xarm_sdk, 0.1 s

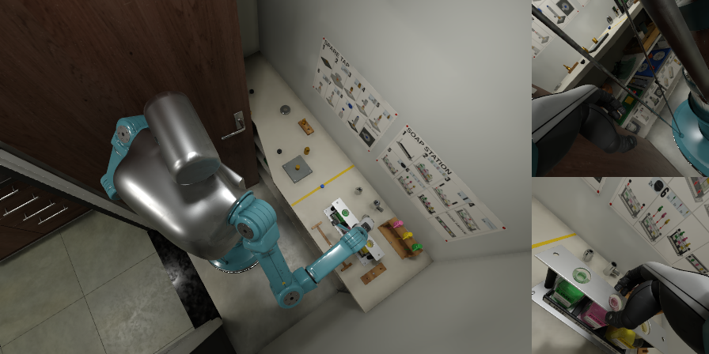R 308 -538 993, 3 3 -100, 94 -35 2, 41, tips 14 20 124, 24 75 126, 7 76 126. L 144 173 795, 3 -3 -100, -76 65 -4, 45, tips 15 -17 124, 24 -76 125, 7 -77 125. Base. Camera -69 -372 2169, 26 22 -94, 60 -80 -2
right.set_servo_cartesian([308.5, -537.8, 992.6, 178.8, -2.1, 69.8])
right.set_gripper_position(359)
right.move_thumb(14.0, 19.7, 124.3)
right.move_index(24.5, 75.0, 125.6)
right.move_middle(6.6, 75.5, 125.5)
left.set_servo_cartesian([144.3, 172.8, 795.0, -177.9, -0.2, -130.8])
left.set_gripper_position(395)
left.move_thumb(15.2, -17.0, 124.1)
left.move_index(23.5, -76.4, 125.4)
left.move_middle(6.6, -76.8, 125.1)
base.move(0.0, 0.0, 0.0)

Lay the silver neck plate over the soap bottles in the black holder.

right.set_servo_cartesian([308.4, -537.9, 991.6, 178.8, -2.1, 69.8])
right.set_gripper_position(228)
right.move_thumb(16.1, 39.7, 119.4)
right.move_index(22.6, 64.7, 123.3)
right.move_middle(5.8, 64.8, 122.1)
left.set_servo_cartesian([144.3, 172.9, 795.0, -177.9, -0.2, -130.8])
left.set_gripper_position(401)
left.move_thumb(15.3, -16.9, 124.1)
left.move_index(23.5, -77.1, 124.7)
base.move(-0.1, -0.1, 0.0)
